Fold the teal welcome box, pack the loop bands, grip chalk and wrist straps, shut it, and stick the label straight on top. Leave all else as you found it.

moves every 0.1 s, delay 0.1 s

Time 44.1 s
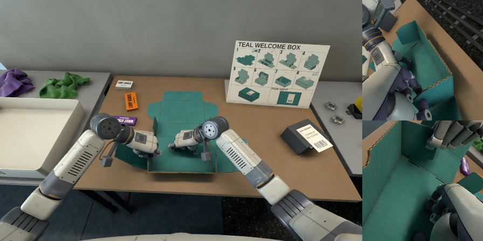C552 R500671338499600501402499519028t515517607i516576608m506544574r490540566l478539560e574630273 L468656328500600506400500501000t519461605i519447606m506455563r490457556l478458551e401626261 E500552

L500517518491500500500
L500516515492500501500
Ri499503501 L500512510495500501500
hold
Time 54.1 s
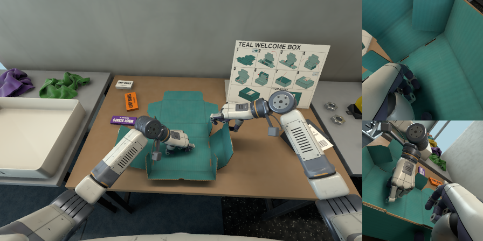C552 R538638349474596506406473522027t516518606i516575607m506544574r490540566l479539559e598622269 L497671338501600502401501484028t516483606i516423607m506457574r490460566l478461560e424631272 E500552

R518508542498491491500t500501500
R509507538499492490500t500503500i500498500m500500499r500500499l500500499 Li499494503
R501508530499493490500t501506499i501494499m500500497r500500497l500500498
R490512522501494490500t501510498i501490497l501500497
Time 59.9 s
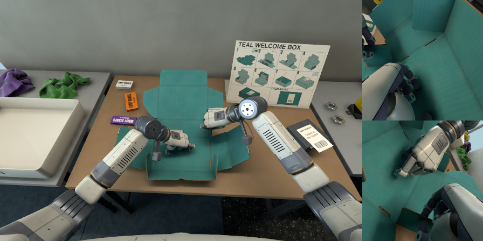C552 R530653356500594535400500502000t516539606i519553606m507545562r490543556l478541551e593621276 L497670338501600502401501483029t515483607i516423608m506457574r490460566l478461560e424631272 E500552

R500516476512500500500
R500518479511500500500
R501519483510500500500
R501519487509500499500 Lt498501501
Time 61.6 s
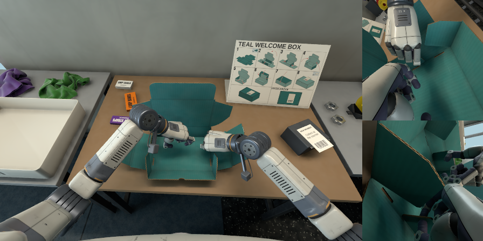C553 R529661343501581558400500501000t517538606i521552606m507546562r490543556l478541551e600626251 L494653336499600504402500483027t516482607i516423608m506457574r490460566l478461560e421629275 E500552

L457467474517495503500t500499500e459499465
L455479474512496503500t501497499i501504498m500500499r500500499l500500499e458496462
L459492477506498502500t501500500i500501500m500499500r500501500l501500500e462492466
L463505481t500497499i500504499m500500499r500500499l501500499e466490467
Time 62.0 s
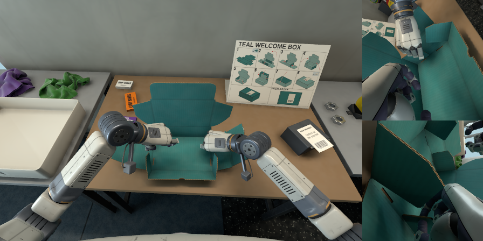C553 R529661343501581558400500502000t517538606i521552606m507546562r490543556l478541551e600626252 L478641327495597523403500477022t516479606i517427607m506457574r490460566l478461559e406628263 E500552

Re497502499 L467513483t500501500i500500501m500500501r500500501l500500501e469490467
L477512489t500497499i501505499m500500499r500500499l500500499e480493477
Lt500500501i500501500m500500501r500500501l500500501
Lt500496499i500504499m500500498r500500498l500500499
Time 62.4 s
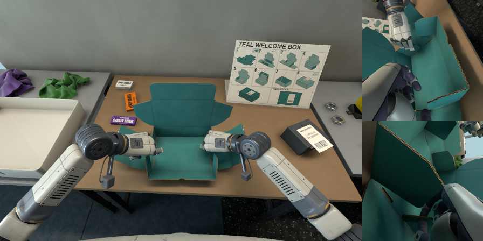C552 R529661343501581558400500502000t517538606i521552606m507546562r490543556l478541551e599626251 L467645321494597524403500477019t517477606i517430607m506456574r490460565l479461559e395624251 E500552

Lt500501501i499498501m500500501r500500501l500500501
Rt503509496i501490492
Lr500500501
Lt500501500i500499500
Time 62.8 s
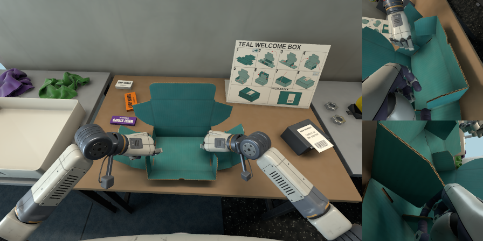C553 R529661343501581558400500502000t518538606i520552606m507546561r490543556l478541551e599626251 L467645321494597524403500477020t516477607i517429607m506456574r490460566l479461560e394624250 E500552

L500500499
hold
hold
L500501500
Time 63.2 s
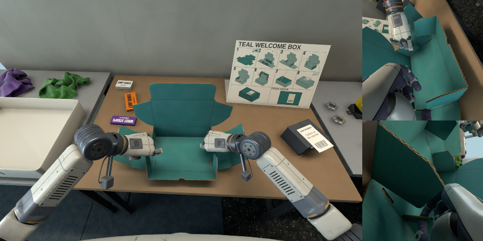C553 R529661343501582558400500501000t518538606i520552606m507546561r490543556l478541551e599626251 L467645321494597524403500477020t516478606i517429607m506456574r490460566l479461560e394624250 E500552

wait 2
L503500502
L506501503
L505503503t500497499i500503499m500500499r500500499l500500499
L503506502t501496500i501504500m499500500r499500500
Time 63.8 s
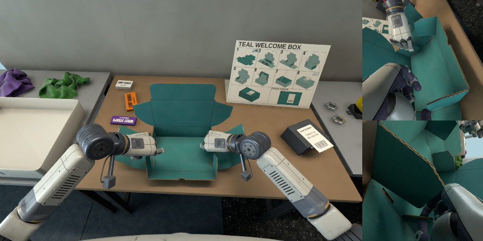C553 R529661343501582558400500501000t518538606i520552606m507546561r490543556l478541551e599626251 L468645321494597524403500477020t516478606i517428607m506456574r490460566l479461560e395625251 E500552

L501513501t500497499i500503499m500500499r500500499
L500520501t500497501i500503501m500500501r500500501l501500500
L500518500i500503501
L500512500t500498501i500503501
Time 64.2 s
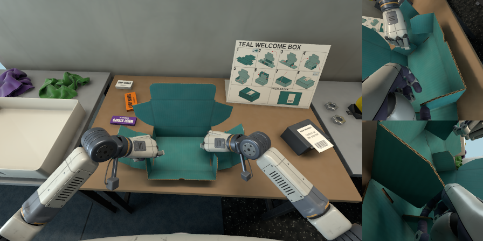C553 R529661343501582558400500501000t518538606i520552606m507546561r490543556l478541551e599626251 L468649321494597524403500477015t517474606i517432607m506456574r490460566l479461559e396625249 E500552

Lt500500499i500502499m500500499r500500499
Rt503509497 Lt501496498i501505498m500500498r500500498l500500499
Lt500500499i500502499m500500499r500500499l500501500
Lt501497499i501504499m500500499r500499498l500500499
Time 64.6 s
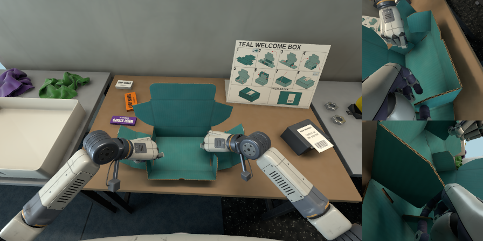C553 R529661343501582558400500501000t518538606i520552606m507546561r490543556l478541551e599626251 L468652321494597524403500477009t517471606i518437607m506457573r490460565l479461559e396626248 E500552

Lt500500501i500500501m500500501r500500501l500500501
Lt501497499i501503499m500500499r500500499l500499499
Lt500498501i500500501m500500501r500500501l500500501
Lt500497499i500503499l501500500
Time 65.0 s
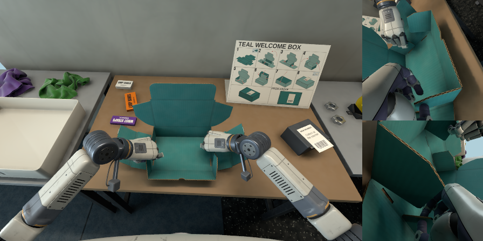C553 R529661343501582558400500501000t518538607i520552606m507546561r490543556l478541551e599626251 L468652321494597524403500477006t518469605i519439607m506457573r490460565l479461559e396626248 E500552

Lt500500501i499499501l500500501
Lt500498499i500502499
Lt500498501i500501501
Lt500497499i500503499l500500499
